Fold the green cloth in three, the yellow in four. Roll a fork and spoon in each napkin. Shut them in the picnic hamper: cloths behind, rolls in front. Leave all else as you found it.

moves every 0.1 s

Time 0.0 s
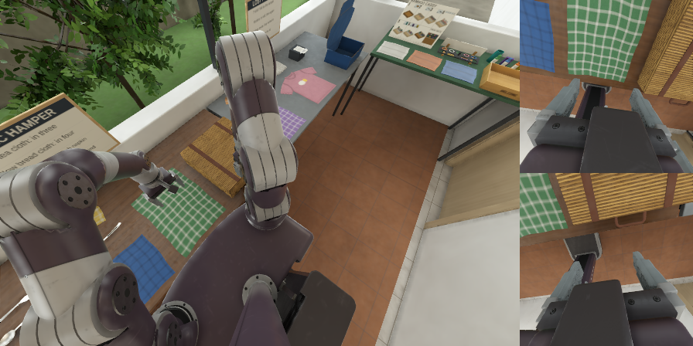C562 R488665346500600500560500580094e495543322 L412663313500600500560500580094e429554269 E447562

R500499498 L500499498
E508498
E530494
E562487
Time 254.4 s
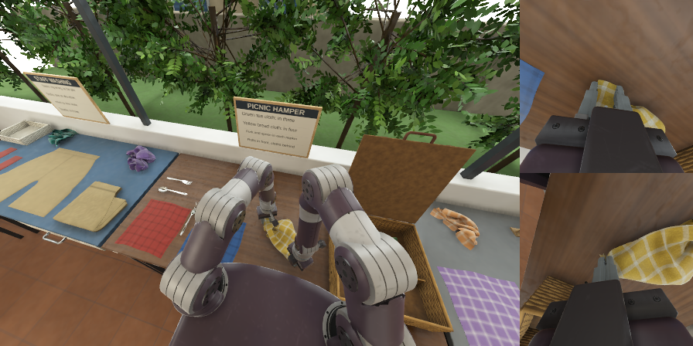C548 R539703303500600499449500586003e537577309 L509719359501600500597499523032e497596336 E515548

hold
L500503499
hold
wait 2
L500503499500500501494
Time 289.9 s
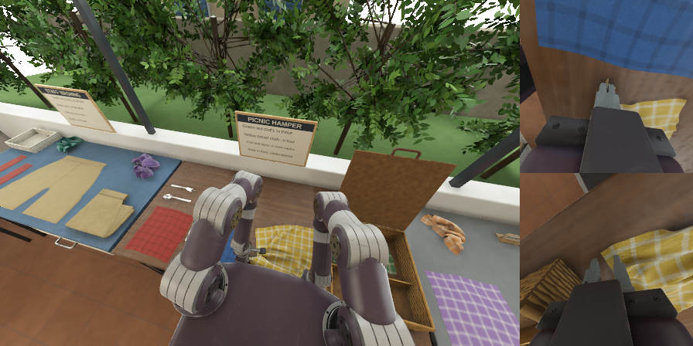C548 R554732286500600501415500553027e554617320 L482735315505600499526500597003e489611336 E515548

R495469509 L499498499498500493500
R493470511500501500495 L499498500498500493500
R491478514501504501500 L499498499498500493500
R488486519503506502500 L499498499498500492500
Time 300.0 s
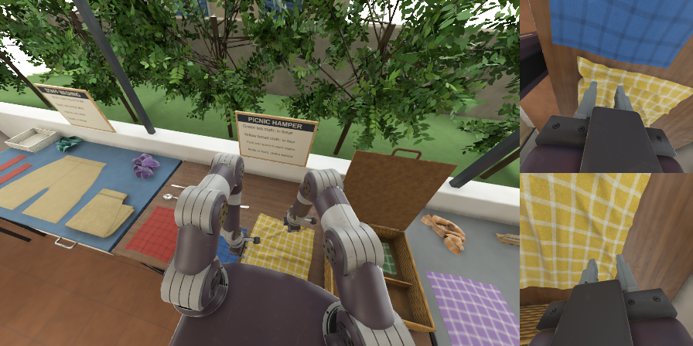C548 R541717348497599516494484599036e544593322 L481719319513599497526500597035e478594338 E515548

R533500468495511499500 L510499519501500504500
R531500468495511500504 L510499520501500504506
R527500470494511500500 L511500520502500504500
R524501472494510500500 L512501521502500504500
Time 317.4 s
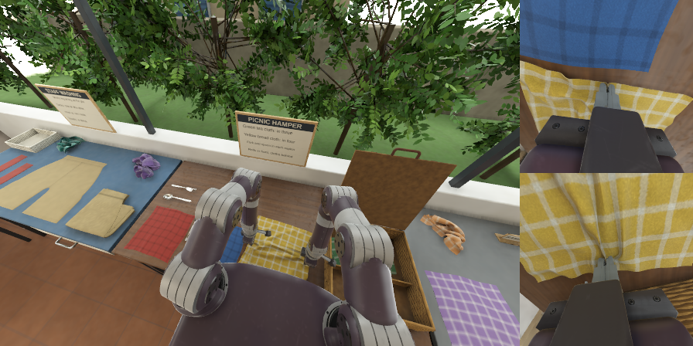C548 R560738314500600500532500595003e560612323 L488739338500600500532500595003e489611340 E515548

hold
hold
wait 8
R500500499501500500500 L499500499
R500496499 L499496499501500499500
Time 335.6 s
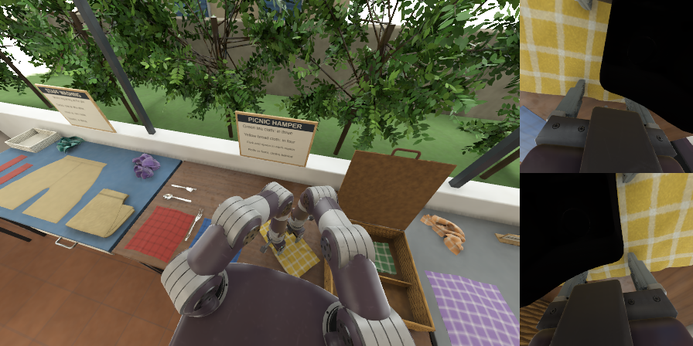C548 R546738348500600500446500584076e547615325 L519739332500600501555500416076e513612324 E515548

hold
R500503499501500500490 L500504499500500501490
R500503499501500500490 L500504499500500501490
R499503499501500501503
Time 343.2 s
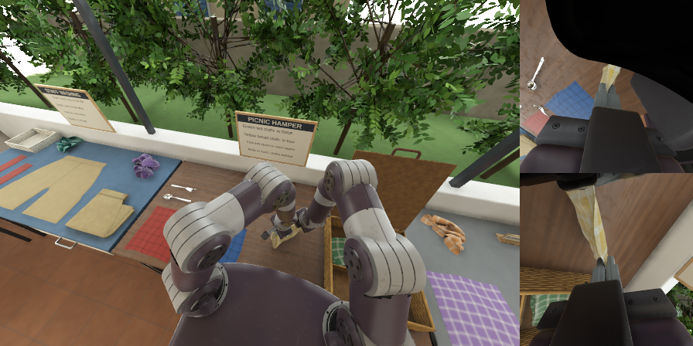C548 R548694346498592540459463583006e550574312 L520696335493598516541518411004e504576307 E515548

R509478496507511504500 L504478508509512503500
R509479496506512505500 L505479509510513504500
R510480496506512505500 L506479509510513504500
R512481495506512504500 L507480509510513503500
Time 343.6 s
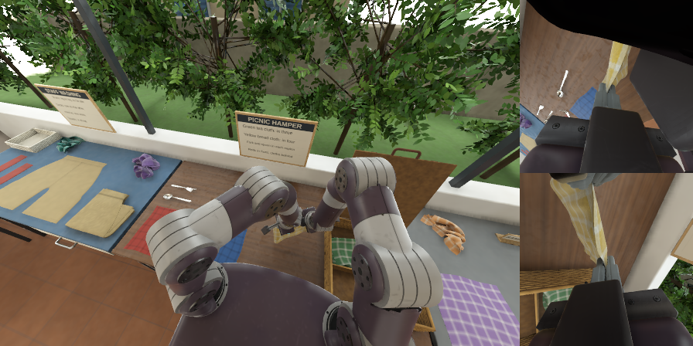C548 R552685345499587549476452585006e552568307 L523687339493595531523532408004e501571301 E515548

R512482495506512504500 L508482510510513503500
R512483496505512504500 L508483510510513502500
R511483496505512503500 L509483510510513501500
R512483496505512503500 L511483510511513500500
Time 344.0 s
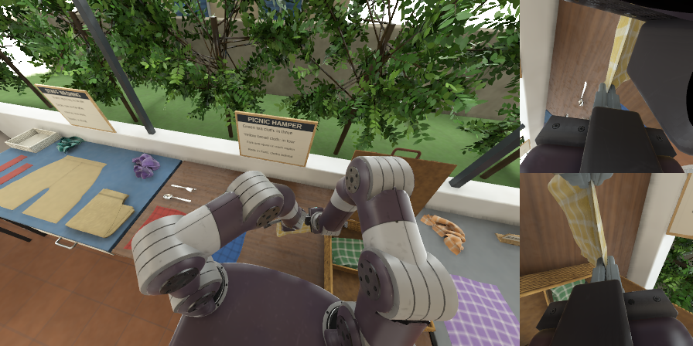C548 R557678343503583555494445583006e555563302 L526680343498589545505545411004e497570296 E515548

R512484495504512503500 L512484510511513500500
R513486496504512503500 L513485509511514500500
R513487496504512503500 L514487509510514500500
R514489496505512502500 L515489508509512499500
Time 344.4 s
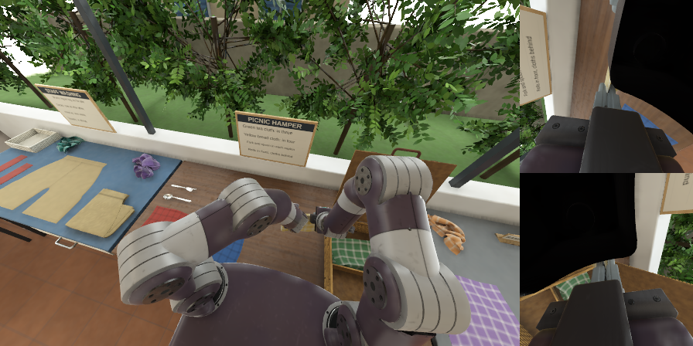C548 R563673342509580559511440580006e556559298 L533675348508582557488557419004e494571292 E515548

R514491495505511501500 L514490507508510499500
R512494496505508500500 L512493504507509499500e499503497
R510495497504506499500 L510495502505506499500
R506497498 L506498500
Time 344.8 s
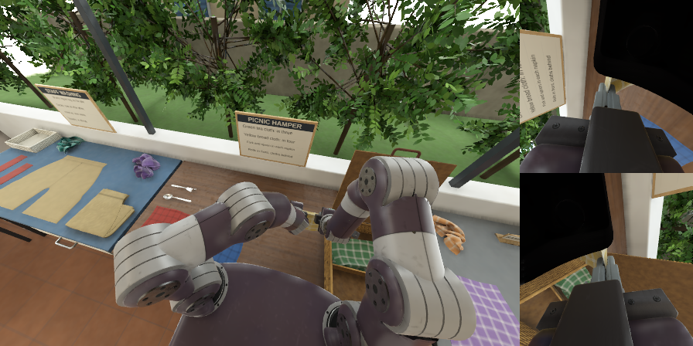C548 R568671341516576562520436574006e558558297 L538672350516577562481564426004e493572291 E515548

L501499500501501500500
hold
hold
hold
hold
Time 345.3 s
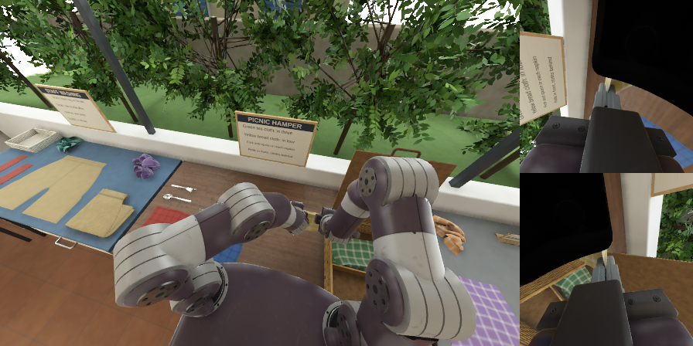C548 R568671341516576562520435574006e558558297 L538672350516576563480565426004e493572291 E515548

hold
hold
hold
B500498500
B500491500
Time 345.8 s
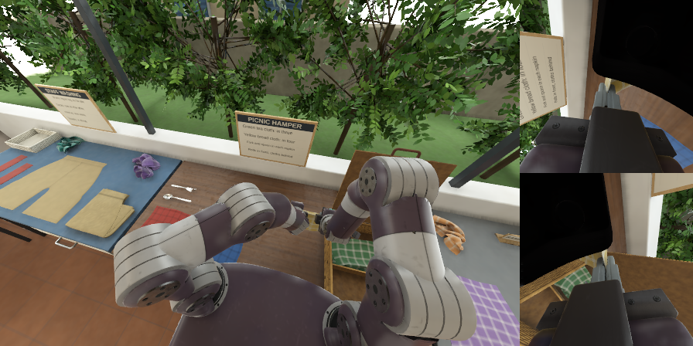C548 R568671341516576562520436574006e558558297 L538672350516576563481565426004e494572291 E515548

B500481500
B500470500
R505500497 B500459500
B500450500
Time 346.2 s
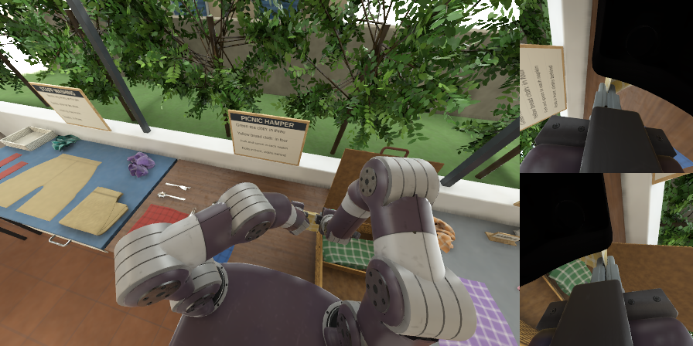C548 R569670341517576562520435574006e557558297 L539672350516576562481565426004e493572291 E515548

B500443500
B500438500
B500434501
B500432501
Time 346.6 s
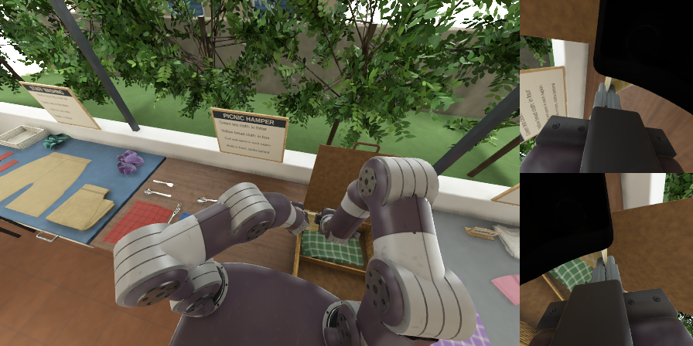C548 R568671341516576562520435574006e554558298 L538672350516576562481565426004e490572292 E515548

B500432500
B500434500
B500437500
B500443500
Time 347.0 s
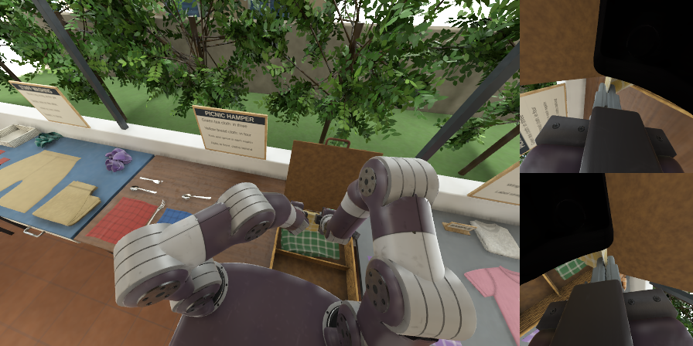C548 R568671341516576562520435574006e554558298 L538672350516576563480565426004e490572292 E515548

B500450500
B500459500
B500469500
B500479500
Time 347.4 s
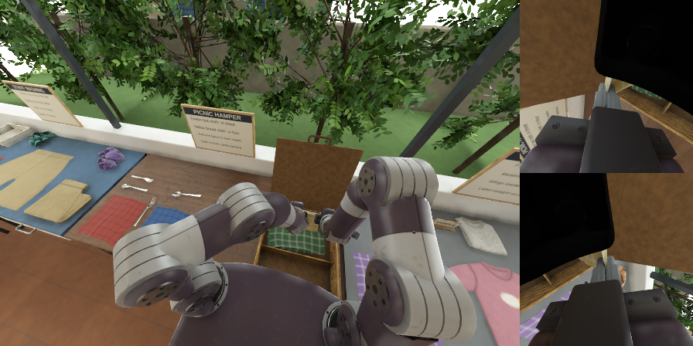C548 R567671341516576563520436574006e554558297 L537672350516576563480565426004e490572292 E515548

B500490500
hold
hold
hold
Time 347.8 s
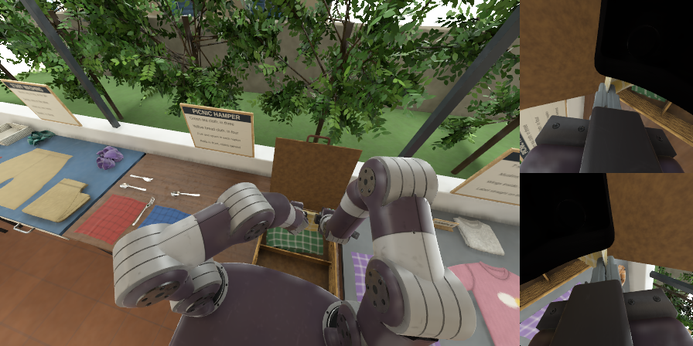C548 R568671341516576562520435574006e558558297 L538672350516576562481565426004e494572291 E515548

hold
hold
R501499499
R499499499
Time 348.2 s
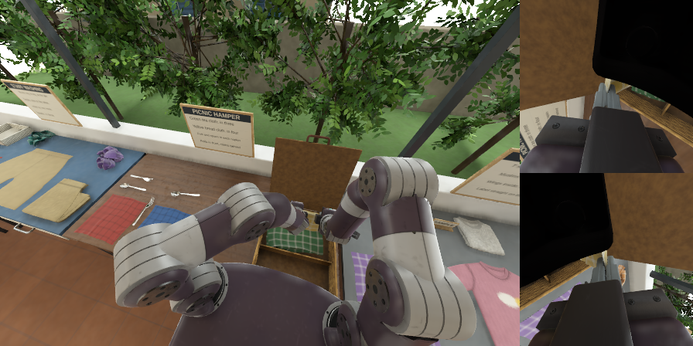C548 R568671341516576562520436574006e557558297 L538672350516576563480565426004e493572291 E515548

hold
hold
hold
hold
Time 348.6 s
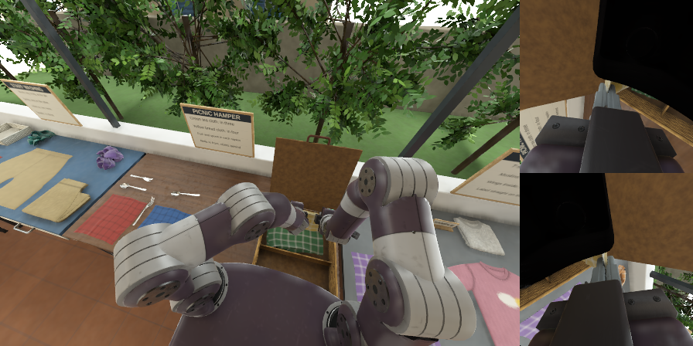C548 R568671341516576562520436574006e557558297 L538672350516576562481564426004e493572291 E515548

hold
hold
hold
hold
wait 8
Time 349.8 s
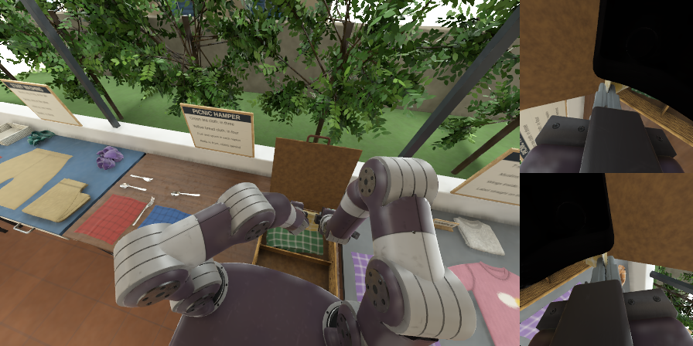C548 R568671341516576562520436574006e557558297 L538672350516576562480564426004e493572291 E515548

hold
hold
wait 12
R498503505 L498503505
R496507511501500500500 L496507511
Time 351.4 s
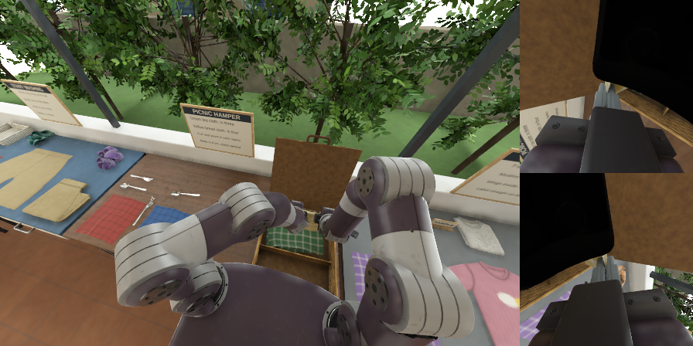C548 R567672343516576563520435574006e557559298 L538673352516576563480564426004e494573292 E515548

R495512517 L495511516501501500500e504509511
R495514520501500499500 L495514519502501499500
R496516520502500499500 L497515519
R497516518 L498515518502500499500
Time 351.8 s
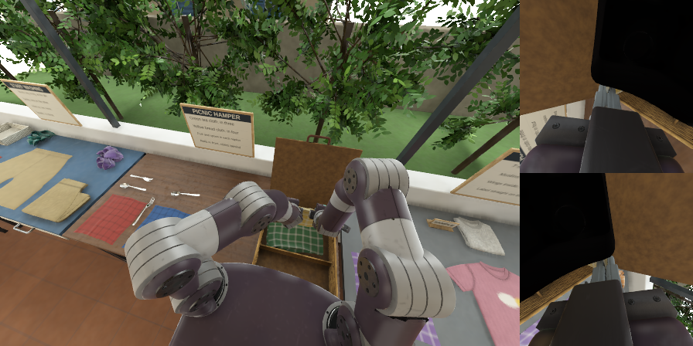C548 R566678351517575564519434572006e555566304 L536679359517575563481566427004e495578296 E515548

R499516515 L500516515e507515513
R501517514501501500500 L502517513502501500500
R503518513 L504517513
R503519513501500500500 L504518513501500499500
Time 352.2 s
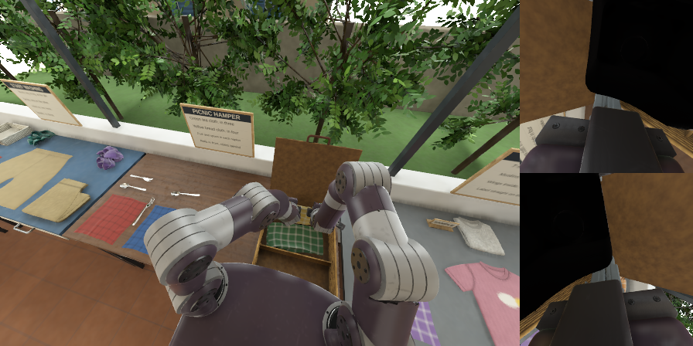C548 R567686358518574564520433572006e555574310 L537687366517574565480567428004e497585301 E515548

R503518511 L503518511501500499500
R502518509501500499500 L502518509
R501516505502500499500 L502516506
R500514501 L501514502501500500500
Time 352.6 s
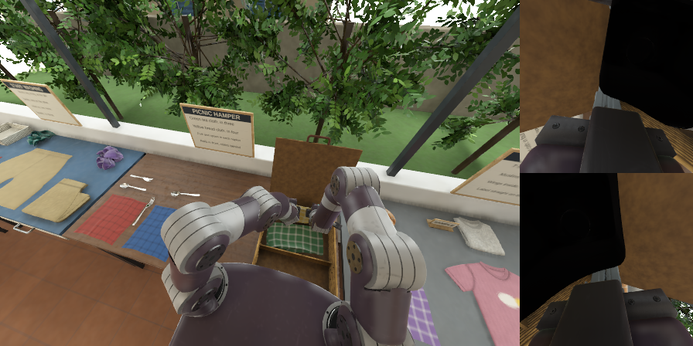C548 R568694361518573566519432571006e556583314 L538695369517574565481567429004e499593305 E515548

R500511499 L499512498
R499509497 L499510497
R498508496 L499509496
R498508494 L498508494501501499500e502506500
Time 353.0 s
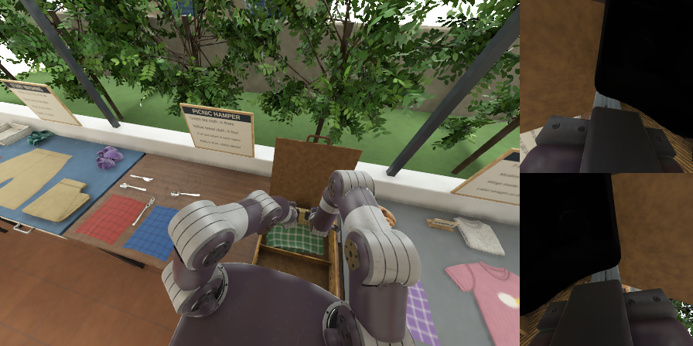C548 R567698360518573566519432570006e556587316 L538700368517574566481568429004e500598305 E515548

R498508492 L498507492
R497507490 L497507490
R496506487 L496506487
R496505486 L496505486
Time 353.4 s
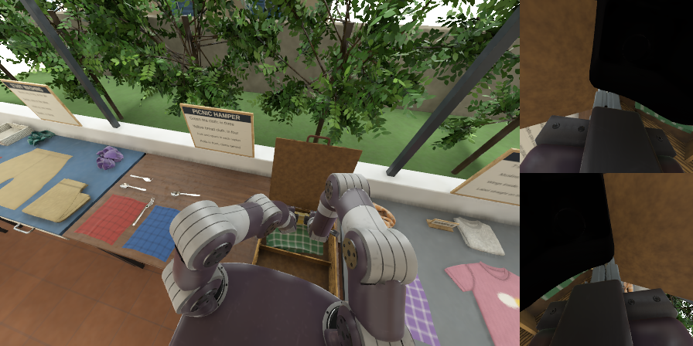C548 R566702356518573566519432570006e555591316 L537703364518573566481568430004e500600303 E515548

R496507484 L496507485
R496508485 L496509485
R496510485 L496510486
R496512485 L495512485
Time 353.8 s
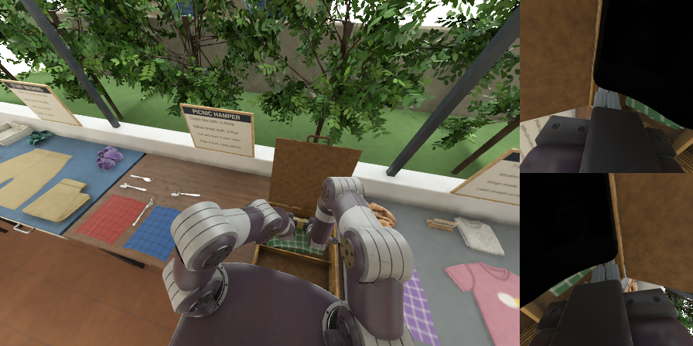C548 R565706350518573566520432570006e554595316 L535707358518573566481568430004e500602301 E515548

R495512485 L495513485
R495513485 L495513485
R496513485 L496513485
R496513485 L496513485
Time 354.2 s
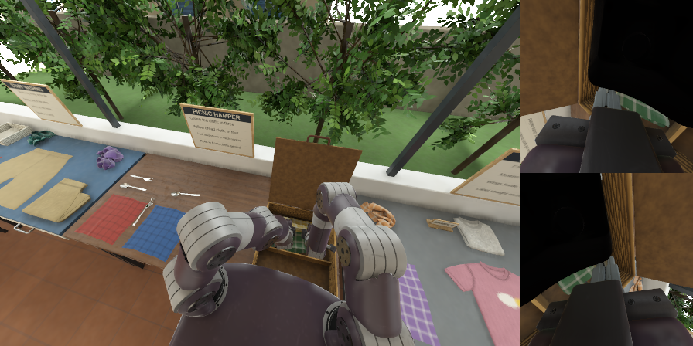C548 R563711344518573566520432570006e552601317 L533713352518573566481568430004e501606298 E515548

R496512486 L497512486
R496512486 L496512486
R496512486 L496512487
R496511487 L496512487
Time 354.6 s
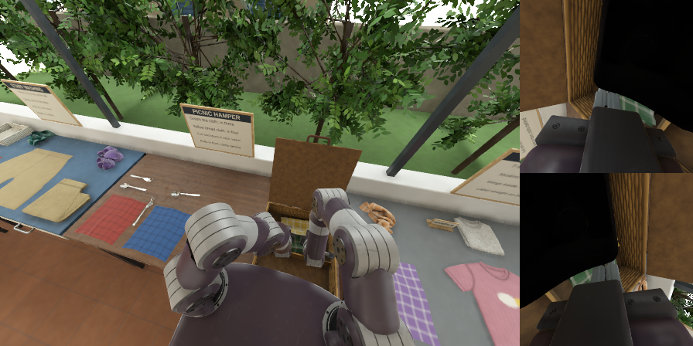C548 R561717339518573566520432570006e550608317 L532718347518573566481568430004e502610296 E515548

R496511487 L496511487
R497512487 L496511488
R497511488 L496511487
R497510489 L497511488
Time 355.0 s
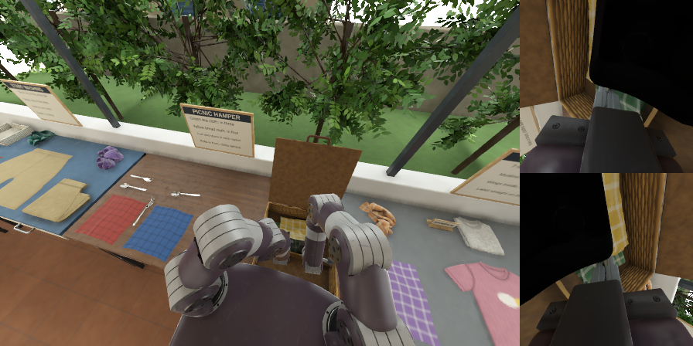C548 R560722334518573566520432570006e548614316 L531723342518573566481569430004e503614294 E515548

R497509489 L498509490
R497507492 L497507493
R498503495 L498503495
hold
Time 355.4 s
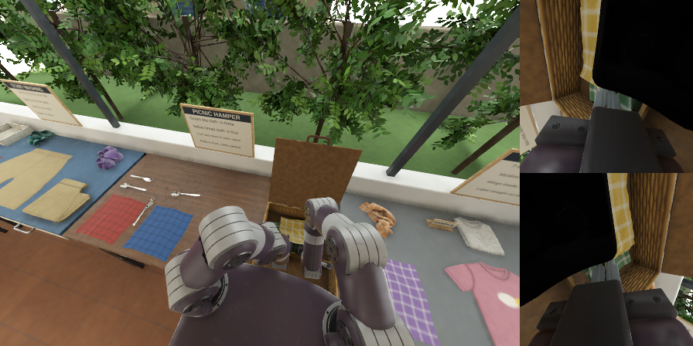C548 R559725331518573566520432570006e547618315 L530726340518573566481569430004e504617293 E515548

hold
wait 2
L499499500500500500500
R499499500 L500499500
Le521493512
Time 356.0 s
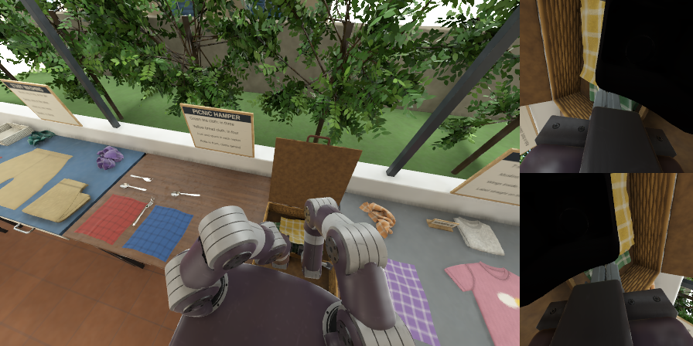C548 R559725332518573566520432570006e547618315 L530726340518573566481568429004e504616293 E515548

Le521493511
Le521493512
Le521493512
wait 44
L499499499500500500510
L499499499500500500504
R500499499500500499510 L499499499500500500509
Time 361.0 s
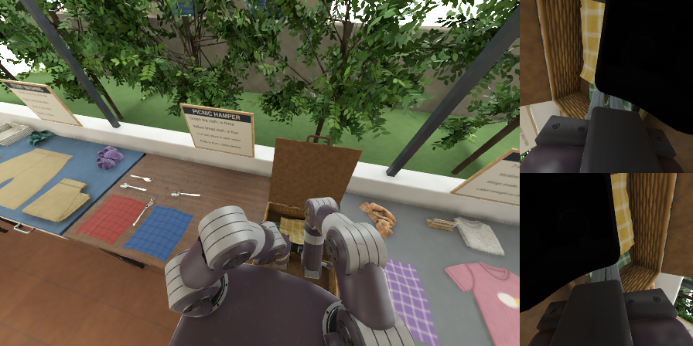C548 R559724332518573566520432570009e546618315 L530726340518573566481568429007e504616293 E515548

Le503499502
hold
hold
hold
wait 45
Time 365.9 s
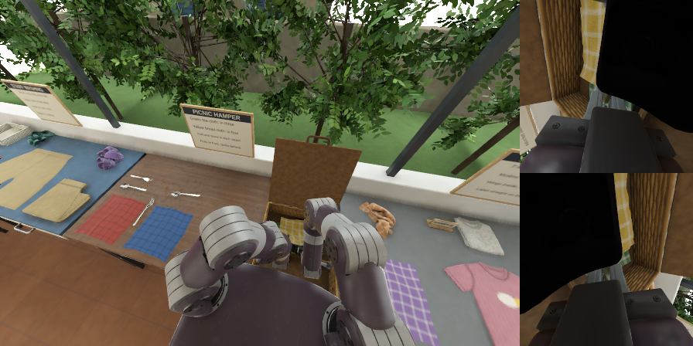C548 R560725332518573566519432570016e546618315 L530726340518573566481568429016e505616293 E515548

R499499499500500500504 L500499499500500500504
R499497497 L499497497
R498495495 L498495495
R497491489 L496491489
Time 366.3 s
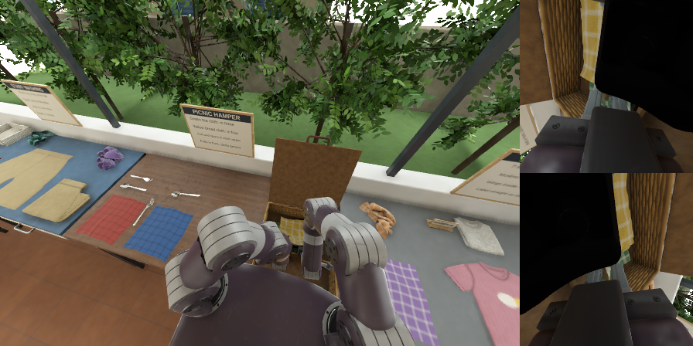C548 R559724330518573566519432571020e546617315 L530725338518573566481568429020e505615292 E515548

R496487485 L495487485
R497483485 L495483485
R498481488499499500500 L495482489499500500500
R500481493497500501500 L494482494496500501500
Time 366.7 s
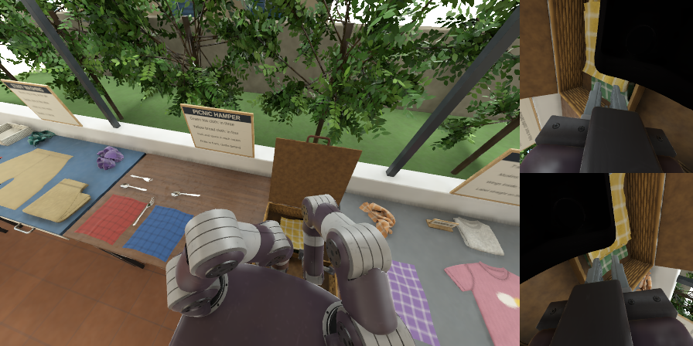C548 R558717325518574565519433572020e544613314 L528718333518574565481567429020e505608290 E515548

R502482497494500502500 L493481499494500502500
R504480499492500503500 L490479502492500503500
R507478498491500502500 L488477504492500503500
R508475499492500502500 L485475506492500502500
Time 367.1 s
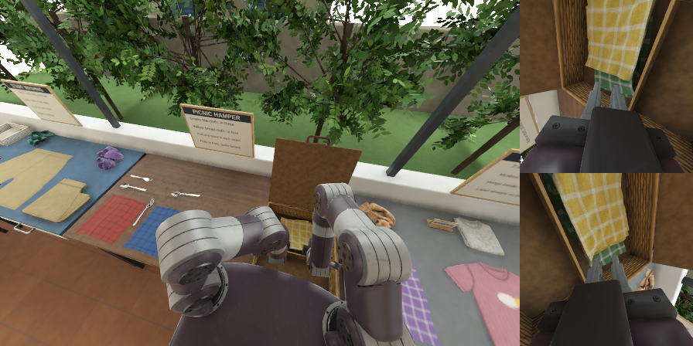C548 R560708324515582556521442579020e549599314 L524709334516581556478558422020e501596292 E515548

R509474501492500502504 L483475508492500502504
R509477502493500502500 L484477509494500502500
R508482503495500502500 L488482508495499502500
R504489502497501501500 L493489505
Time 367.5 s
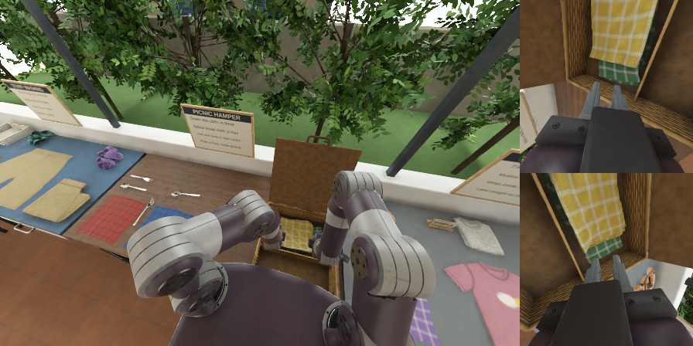C548 R564699325513586549523450583024e557584312 L518701338514587548478550416024e494585296 E515548

hold
hold
hold
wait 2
B500502500
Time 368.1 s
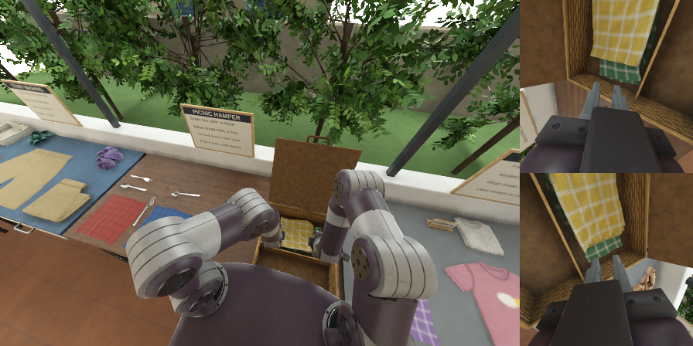C548 R564699325513587548523450584024e557582311 L518700338513587548478550416024e494584296 E515548

B500506500
B501513500
B502520500
R497499500 B502527500
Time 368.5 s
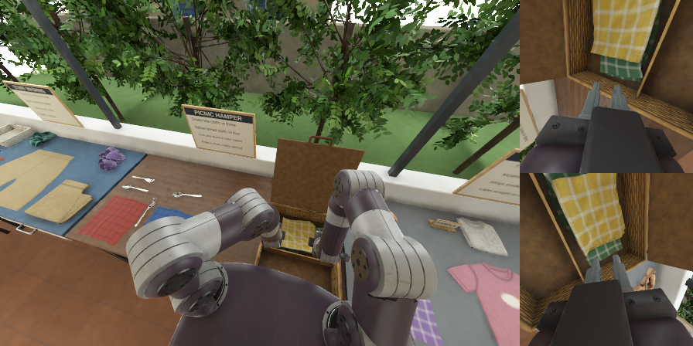C548 R563699326513587548523450583024e555582312 L517700338513587548477550416024e492584297 E515548

B502534501
B503541501
B503546500
B503551500
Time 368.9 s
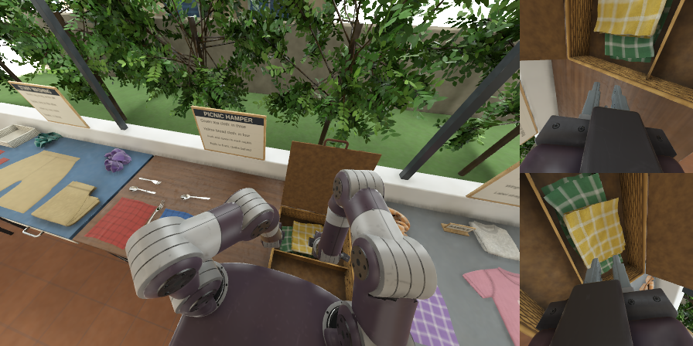C548 R564699325513587548523450584024e556582311 L517700338513587548478550416024e493584296 E515548

B504556501
B504561501
B504565501
B504568501
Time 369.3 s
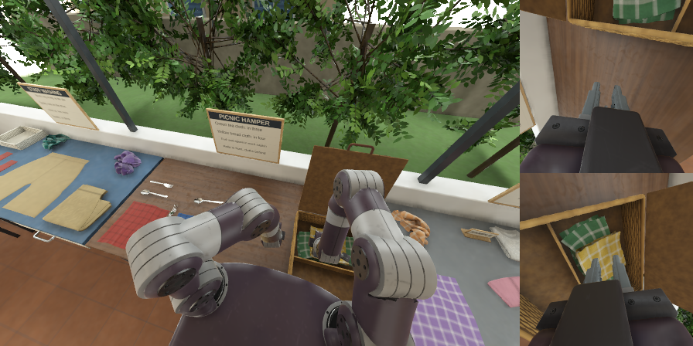C548 R564699325513587548523450584024e556582311 L517700338513587548478550416024e493584296 E515548

B505571501
B505573500
B505574500
B505575501
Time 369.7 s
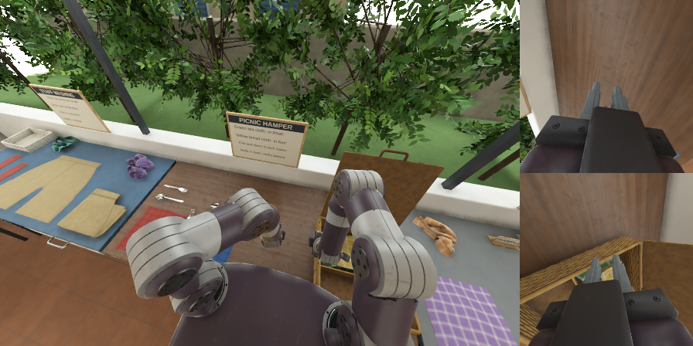C548 R564699325513587548523450584024e557582311 L518700338513587548478550416024e494584296 E515548

B505575501
B505574501
B505573501
B505571501
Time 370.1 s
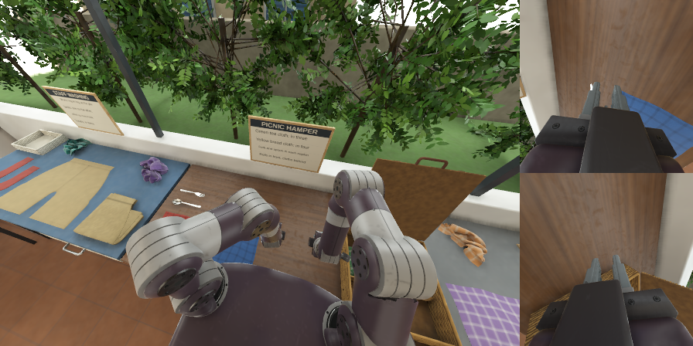C548 R564699325513587548523450584024e557582311 L518700338513587548478550416024e494584296 E515548

B505568501
B504565501
B504562500
B504557500
